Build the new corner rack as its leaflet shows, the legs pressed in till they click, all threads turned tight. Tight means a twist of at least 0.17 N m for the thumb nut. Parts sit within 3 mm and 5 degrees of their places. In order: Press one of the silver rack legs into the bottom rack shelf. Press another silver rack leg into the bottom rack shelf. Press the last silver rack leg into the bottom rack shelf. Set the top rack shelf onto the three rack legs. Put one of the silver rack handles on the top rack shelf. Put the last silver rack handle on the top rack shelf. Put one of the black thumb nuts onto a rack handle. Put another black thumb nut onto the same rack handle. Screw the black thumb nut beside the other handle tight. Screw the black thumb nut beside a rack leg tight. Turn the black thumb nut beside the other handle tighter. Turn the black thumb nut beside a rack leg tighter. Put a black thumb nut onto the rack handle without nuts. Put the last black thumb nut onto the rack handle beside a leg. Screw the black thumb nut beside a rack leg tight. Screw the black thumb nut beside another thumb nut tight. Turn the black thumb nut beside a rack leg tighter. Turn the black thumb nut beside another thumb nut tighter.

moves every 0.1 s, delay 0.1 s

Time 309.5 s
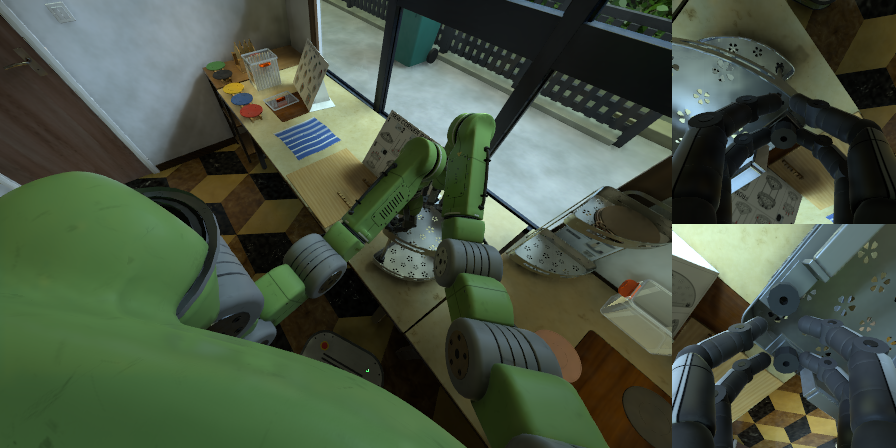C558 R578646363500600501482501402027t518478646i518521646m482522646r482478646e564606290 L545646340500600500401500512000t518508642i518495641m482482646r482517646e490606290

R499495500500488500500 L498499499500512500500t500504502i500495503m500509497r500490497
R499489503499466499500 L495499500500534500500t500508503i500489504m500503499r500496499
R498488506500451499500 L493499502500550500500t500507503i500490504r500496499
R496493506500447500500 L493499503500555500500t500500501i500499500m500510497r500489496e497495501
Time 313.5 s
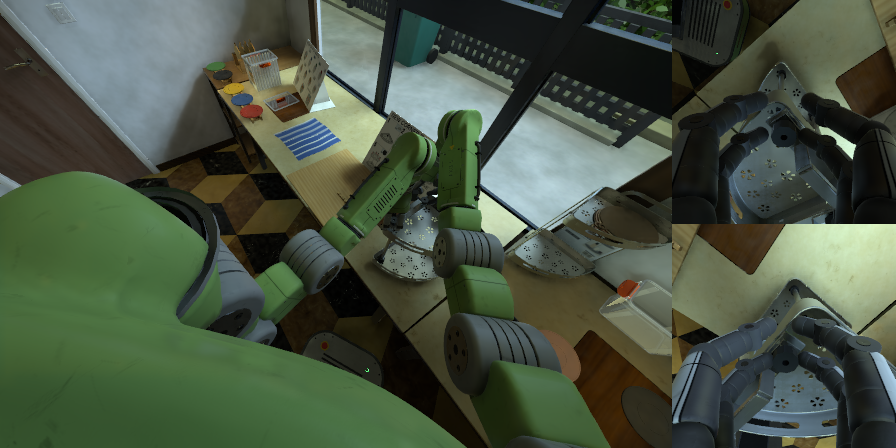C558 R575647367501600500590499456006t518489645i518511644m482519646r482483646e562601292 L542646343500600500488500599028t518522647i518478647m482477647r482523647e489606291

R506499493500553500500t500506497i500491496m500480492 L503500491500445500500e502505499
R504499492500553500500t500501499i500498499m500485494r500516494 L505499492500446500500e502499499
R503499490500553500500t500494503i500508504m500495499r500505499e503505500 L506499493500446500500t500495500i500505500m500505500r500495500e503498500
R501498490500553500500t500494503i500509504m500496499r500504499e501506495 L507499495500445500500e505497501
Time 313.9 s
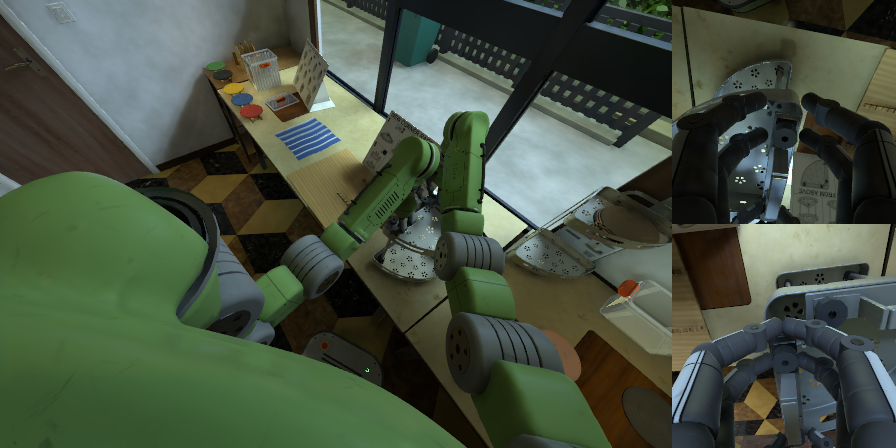C558 R577646365500600500531500405000t518492643i518505642m482518646r482483646e563603291 L543646340500600500419500559029t518522647i518477647m482477646r482523647e489606290

R500499492500542500500t500494502m500497499r500504499e500505496 L506499497500457500500t500495500i500505500r500495500e504498502
R500500495500521500500t500494501i500508501m500499499r500501499e500502499 L503500498500478500500t500499499i500502499m500501499r500498499
R499499497499506500500t500491501i500509501m500502500r500497500e500499501 Lt500496498i500507497m500507497r500492497
Rt500492501i500508501m500503500r500495500 L499499498500499499500t500491496i500513494m500514494r500485494
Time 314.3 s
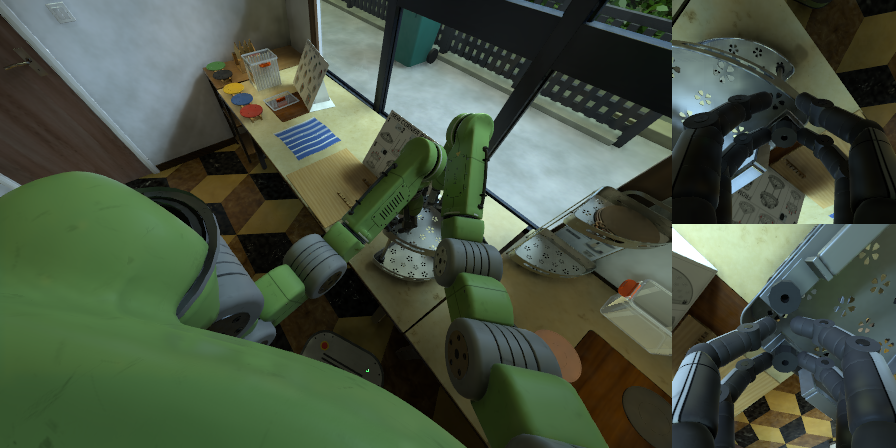C558 R578646363500600500483500401015t518485646i518515645m482519646r482482646e563605290 L545646340500600500401500512018t518517646i518483646m482481646r482520647e490606290

Ri500506501m500503500 L499499498t500488495i500517493m500518493r500480492
Rm500503500 Lm500518493
Rm500501500 Lt500496498i500507497
R500499498 Lt500501501i500499501m500512496r500487495
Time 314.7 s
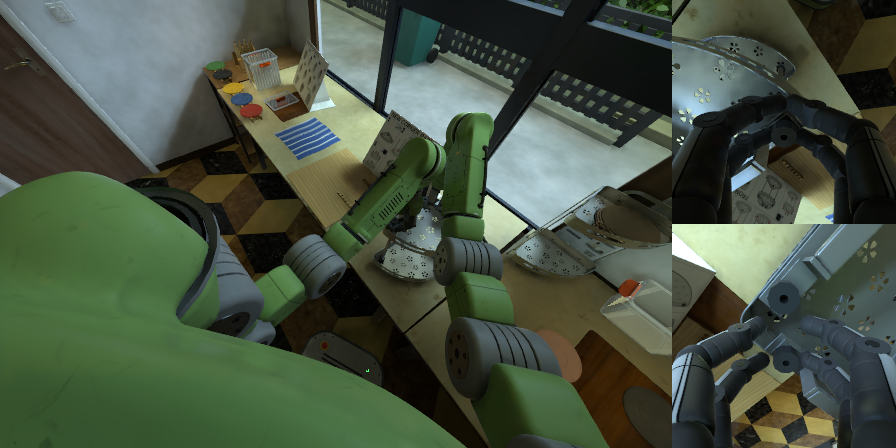C558 R578646363500600499483499401028t518478646i518522646m482523646r482477646e563605290 L545646339501600500401501512000t518508642i518495641m482483645r482518646e490606290

R500496500501488500500 L498499499500513500500t500507503i500490504m500502500r500497499
R499489503501466500500 L495499500500535500500t500507503
R498488505500451500500 L493499502500549500500t500504501i500495502m500505498r500494498
R497493506500447500500 L494499503500554500500t500495498i500506497m500513495r500485495
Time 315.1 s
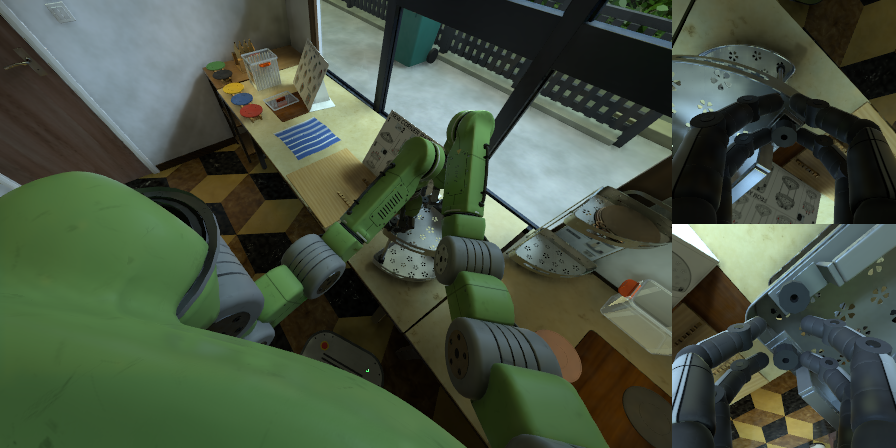C558 R577643364500600500516500401029t518478646i518522646m482523646r482477646e563601291 L544646340501600499410501544010t518514645i518488644m482482646r482519646e489604289

R496501506501447500500 L494500504500555500500t500490496i500513494m500518492r500481492e500497503
R494509504501446500500 L495499505501555500500m500518493e501501504
R493510503500446500500t500505500i500495500m500495500r500505500e497499501 L497499506501555500500t500496498i500506498e502498505
R493505501500447500500 L499499506501556500500t500501500i500501500m500513495r500486495e503498506
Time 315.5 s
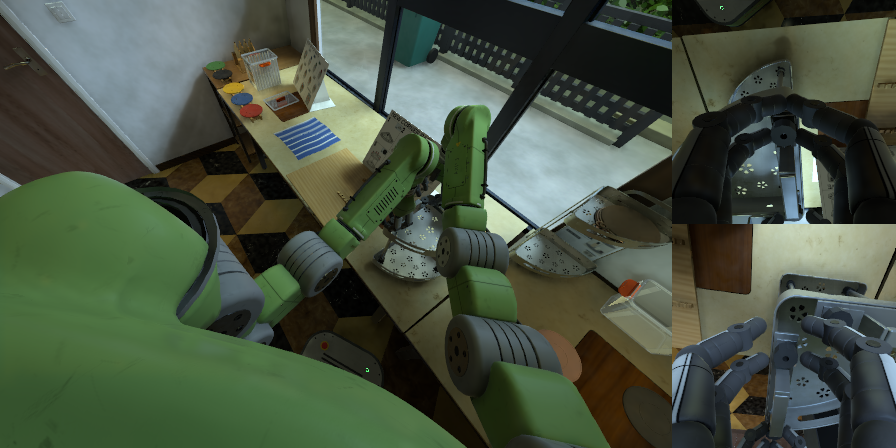C558 R575646367500600500582500443029t518478646i518522646m482523646r482477646e562599292 L542646342500600499471501596000t518508643i518495641m482483645r482517646e488603290

R494501500501458501500e499498501 L499499504500544500500i500499501m500512496r500488496e503498505
R497498499501479501500t500505500i500495500m500498500r500505500 L499499502500522500500t500506502i500493503m500505498r500495498
R499499498t500501500i500499500r500502500 Lt500511503i500485504m500497500r500502500
Rt500504498i500493497m500492497r500508497 Lt500513503i500484504m500495501r500505501
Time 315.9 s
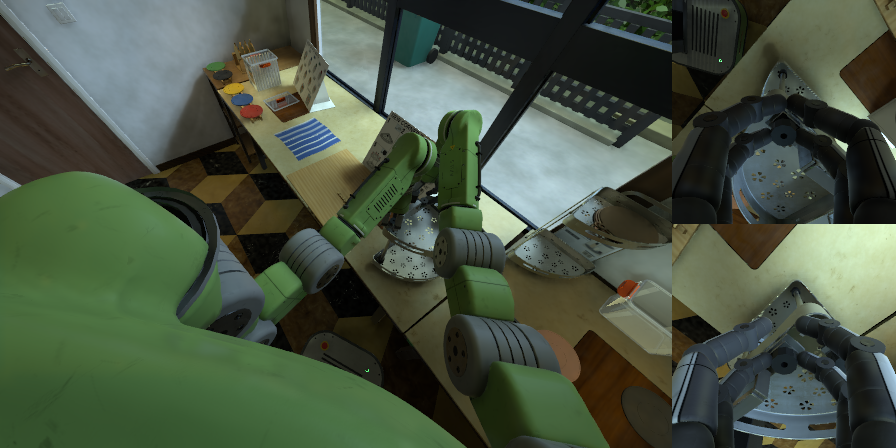C558 R574647368499600500599501489016t518484646i518517646m482519647r482481647e562599292 L542647344500600499522501598003t518511644i518492643m482482646r482518646e489603291

R502499498500513500500t500508496i500487494m500484494r500515494 L500499497500486500500t500509502i500488503m500495501r500505501
R505499497500534500500t500511495i500483493m500480492r500520492 L499499493500464500500r500504501
R506499495500549500500r500519492 L500499491501450500500m500499500r500502500
R506498493500553499500i500494497 L501500491501446500500
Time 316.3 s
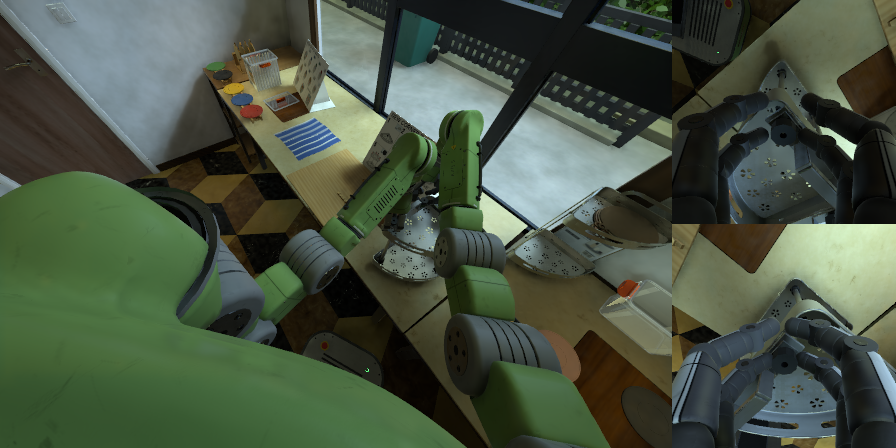C558 R575647367499600500590501457000t518492643i518505641m482518646r482483646e563601292 L542647343500600499487501599028t518522646i518478647m482477647r482522647e489606290

R505498492500553500500t500497502i500504502m500490497r500509497 L503499491500445500500e503505500
R504499492500553500500t500493503i500510504m500496499r500503499 L504500492500445500500e503498500
R503499491500553500500e500505500 L505500493500445500500t500495500i500505500m500505500r500495500e504498501
R501499490500553500500t500500499i500500499m500489496r500511496e501506496 L506499495500446500500e505498502
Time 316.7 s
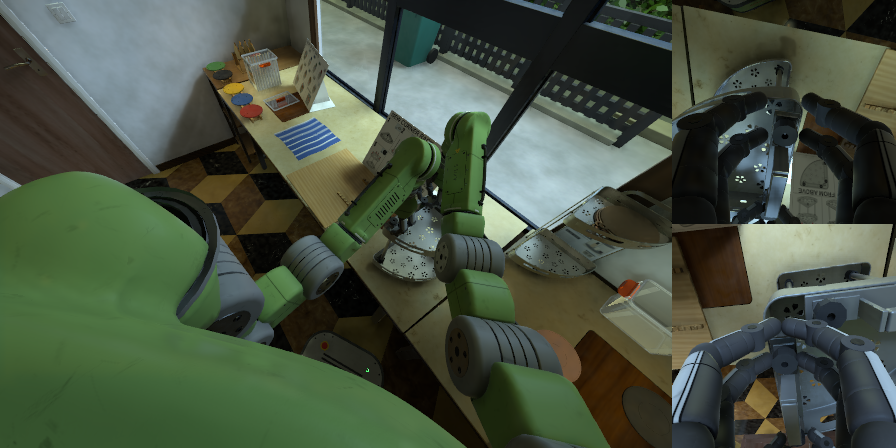C558 R577646365500600501532501405004t518488645i518508643m482519647r482482646e563603290 L543646340500600500418500558029t518522646i518478647m482478646r482523646e489606289

R500499492500541500500t500502499i500499500m500490497r500509497e501506497 L506499497500458500500t500495500i500505500e505496502
R499499496499521500500t500498500i500503500m500495498r500504498 L503500498500478500500t500495500i500505500m500505500r500501500e503499502
R499499498t500491502i500511503m500502500r500497500 Lt500499500i500501500m500501500r500498500
R500499499500500500500t500490502i500513503m500504500r500495500 Lt500497499i500506498m500506498r500492498
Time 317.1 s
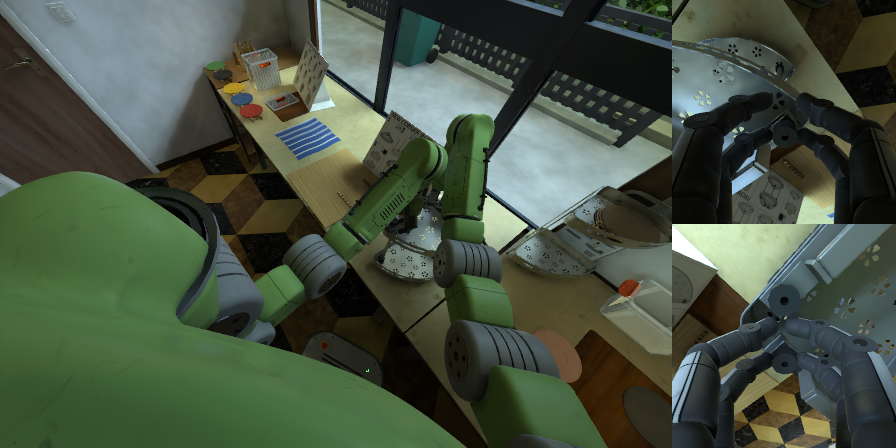C558 R578646363500600500484500401008t518487645i518511644m482519646r482482646e563605290 L545645339500600500401499511016t518516646i518484647m482483647r482521647e490605290

R500495500500487500500m500504500 L498499499500510500500t500493497i500512495m500512495r500484495
R499489503500466500500m500503500 L495499499500525500500t500488495i500518492m500519492r500479492
R498487506500451500500 L494499500500535500500r500479491
R497493506500447500500m500501500 L494499502500538500500t500495497i500508496
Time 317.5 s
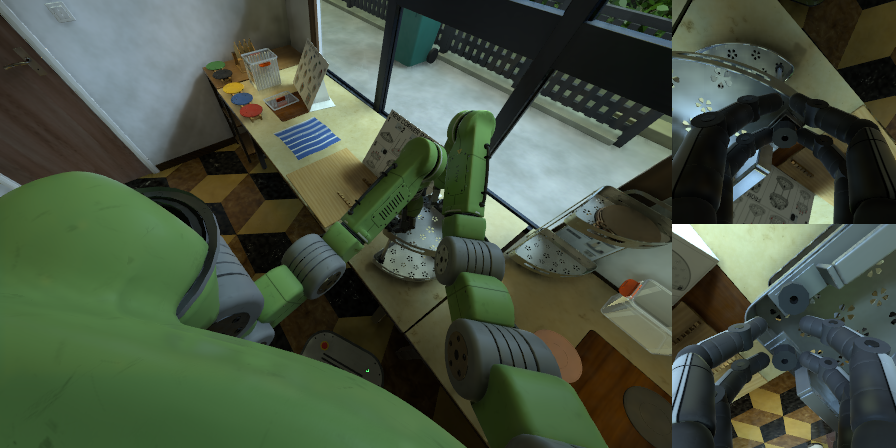C558 R578643364500600500517500401028t518478646i518522646m482523646r482478646e563601291 L544645339500600500406500535000t518508643i518495642m482484646r482518647e489604289

R495501505500447500500m500499500 L495499502500539500500t500503500i500497501m500509496r500490496e498496502
R494509505501447500500m500499500 L495499503500539500500t500507502i500491503m500503499r500496498e500500503
R494510503501447500500t500504500i500496500m500495500r500504500e498500501 L496499503500538500500r500496499e500500503
R493506501500447500500e498499502 L497499504500538500500t500502501i500496502m500507498r500493498e501500504
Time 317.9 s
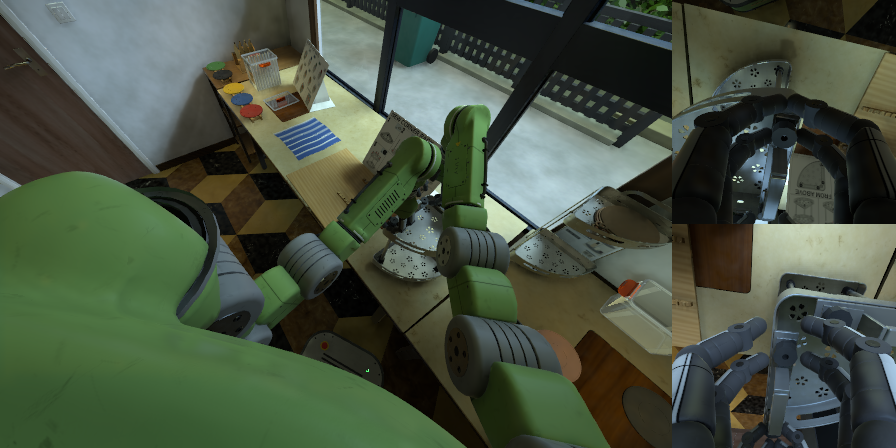C558 R576646367500600500583500444028t518478646i518522646m482522646r482477646e562599292 L542646341500600500441500581005t518512644i518491643m482483646r482519646e488603289

R494500501501459500500t500504500i500495500m500495500r500504500 L498499503500530500500t500500501i500499500m500506498r500493498e501501503
R497499499501480500500t500504500i500495500m500495500r500504500 L499499501500516500500t500503501i500496501m500502499r500497499
Rt500504500i500495500m500500499r500504500 L499499499t500508501i500491502m500497500r500502500
Rt500502499i500496498m500495498r500505498 L499499498501499500500t500509501i500489502m500495500r500504500
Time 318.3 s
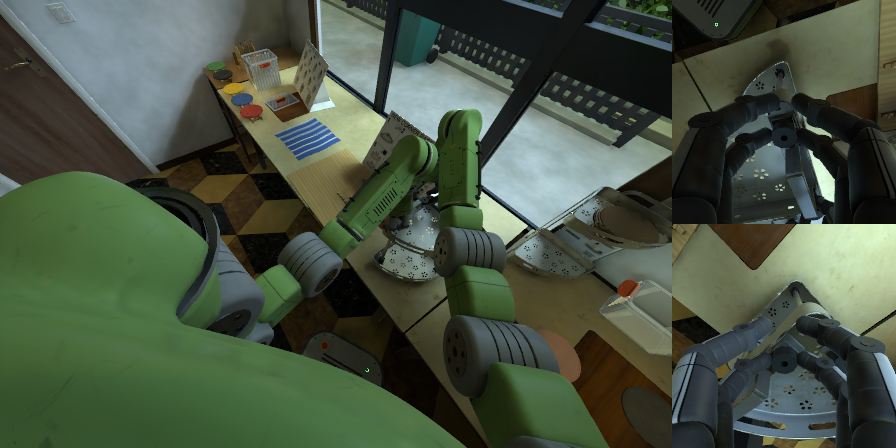C558 R574647368500600500599500488017t518483646i518517646m482519647r482481647e562598292 L542647342500600499473500596012t518515646i518487645m482482646r482519646e488604290

R501499498500513500500t500505498i500491496m500488496r500511496 L500499497501490500500m500495501
R505499497500534500500t500509496i500485493m500481493r500518493 L502499495500475500500
R507499495500548500500t500510496i500486494m500480492r500519492 L503500494500465500500m500499500
R507499494500553500500i500491496 L503500494500462500500
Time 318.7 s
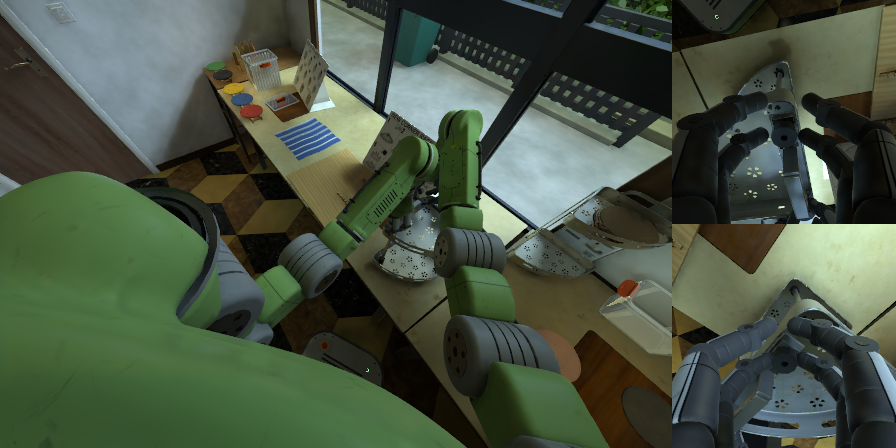C558 R575647367500600500590500457000t518491644i518505642m482517646r482482646e562600292 L542646341500600500450500587029t518523646i518478646m482477647r482523647e489606290

R505499492500553500500t500501499i500499499m500485494r500514494 L503499494500462500500e502503501
R504498491500553500500t500494502i500509504m500495499r500504499e502505499 L504499495500462500500e503500501
R502499491500553500500t500493502i500510504m500496499r500503499 L505499496500462500500t500495500i500504500m500504500r500495500e504498501
R501499491500553500500t500496502i500506503m500493498r500506498e502504499 L505499497500462500500e504499502
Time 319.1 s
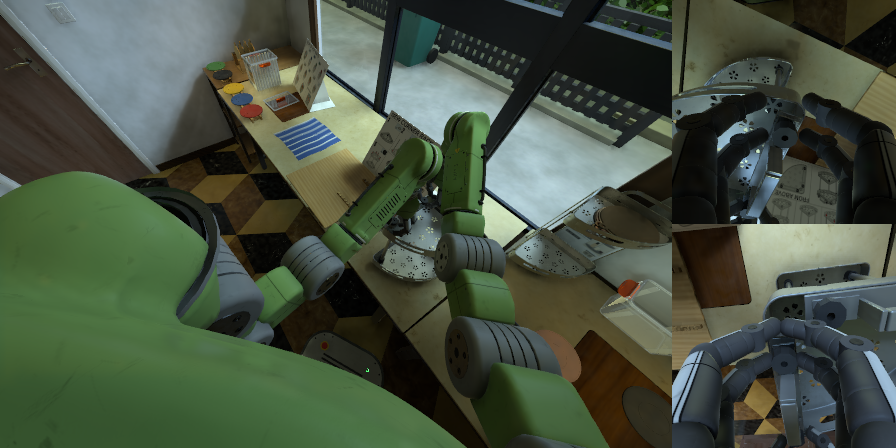C558 R577646365500600500532500405002t518489644i518507643m482518646r482482646e563603290 L544646339500600500411500545029t518523646i518477646m482478646r482523647e489606289

R500499492500542500500i500503501m500494498r500506498 L504499498500470500500i500504500m500504500r500495500e503500502
R499499495500521500500t500497501i500504501m500498499r500502499 L502499498500484499500t500497500i500504500m500504500r500501500e502500502
Rt500493501i500509502m500503500r500497500 Lt500498499i500504499m500504499r500494498
Rt500492501i500510502m500505500r500496500 Lt500493497i500510496m500511496r500487495
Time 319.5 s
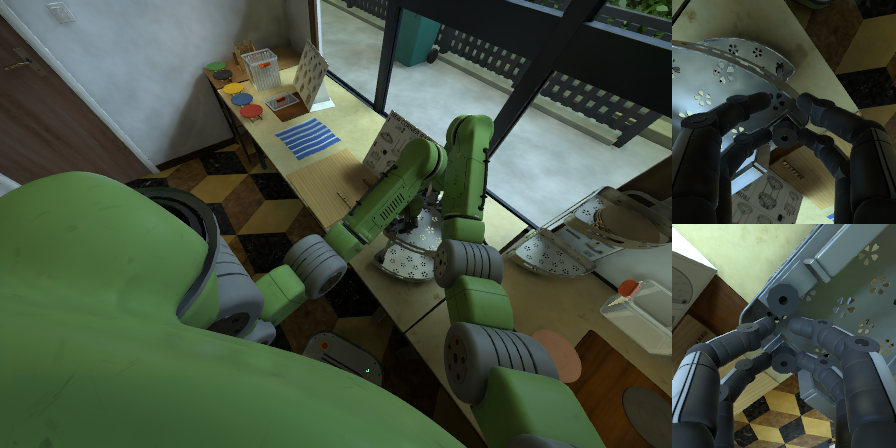C558 R578646362500600500484500401012t518485646i518513645m482518646r482481646e563605289 L545646339500600500401500511019t518517646i518482646m482482646r482521647e490606290

R500499499500500500500r500496500 Lt500489495i500516493m500517493r500480492
Lt500490496i500515494m500518493r500480492
R500499498t500499500r500499500 Li500509497m500517493
Lt500498499i500504499
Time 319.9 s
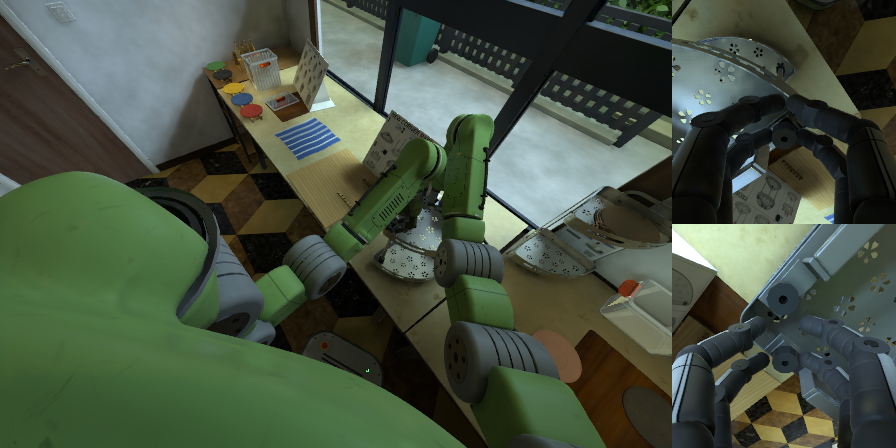C558 R578646363500600500484500401028t518478646i518522647m482523647r482477646e563605289 L545646339500600500401500511000t518508642i518495641m482483646r482518646e490606290

R499495500500488500500 Lt500505502i500494502m500507497r500491497
R499489503500467500500e501491507 Lt500508503i500489504m500502499r500496499e501499502
R498488506500452500500e501487508
R497493506500447500500e500487507 Lt500499500i500499500m500509497r500489496
